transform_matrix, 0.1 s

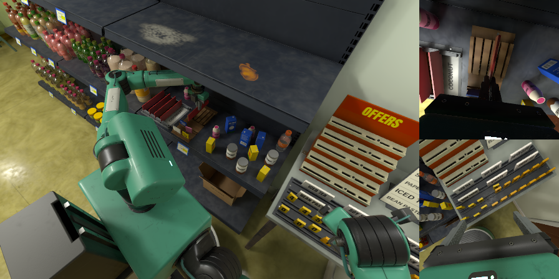R 357 -410 372, 41 -9 -91, -21 -98 0, 110. L 586 375 101, 0 0 -100, 16 -99 0, 3. Base. Camera 39 -248 916, 43 41 -81, 71 -70 2
right matrix: 0.889 -0.209 0.409 0.357 -0.190 -0.978 -0.087 -0.410 0.418 0.000 -0.909 0.372; gripper: 0.110
left matrix: 0.988 0.157 -0.002 0.586 0.157 -0.988 0.001 0.375 -0.002 -0.001 -1.000 0.101; gripper: 0.003
base: 0.000 0.000 0.000

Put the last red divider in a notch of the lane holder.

right matrix: 0.888 -0.209 0.409 0.357 -0.190 -0.978 -0.087 -0.409 0.418 0.000 -0.908 0.372
left matrix: 0.988 0.157 -0.004 0.550 0.157 -0.988 -0.001 0.418 -0.004 0.000 -1.000 0.100; gripper: 0.000
